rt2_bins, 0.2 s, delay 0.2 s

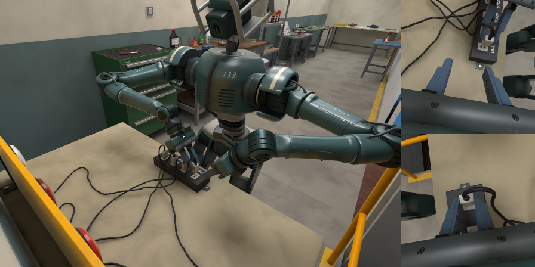R 282 48 92, 1 63 -78, 100 0 1, 21. L 327 159 160, -1 -65 -76, -100 0 0, 50. Base. Camera 753 439 611, -67 -52 -53, -63 77 4

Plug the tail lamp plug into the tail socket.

0 128 128 124 128 128 128 255 128 128 128 128 128 128 139 128 128 128
